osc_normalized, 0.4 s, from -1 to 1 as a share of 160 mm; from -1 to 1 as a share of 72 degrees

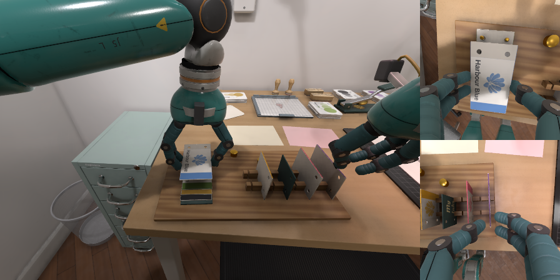R 401 -232 97, 34 0 -94, 0 -100 0, 13, tips 0 -15 145, 12 14 147, -12 14 147. L 459 20 55, -1 7 -100, 4 -100 -7, 54, tips 0 36 145, 12 -35 146, -12 -36 147. Base. Head -1 35. Camera 195 -2 286, 82 -1 -57, -2 -100 0

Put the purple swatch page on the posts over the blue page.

[0.029, 0.000, -0.120, 0.000, 0.000, 0.000, 0.80, 0.000, 0.000, 0.000, 0.000, 0.000, 0.000, 0.000, 0.000, 0.000, 0.092, 0.006, -0.055, 0.000, 0.000, 0.000, 0.37, 0.000, 0.000, 0.000, 0.000, 0.000, 0.000, 0.000, 0.000, 0.000, 0.000, 0.000, 0.000, 0.000, 0.000]
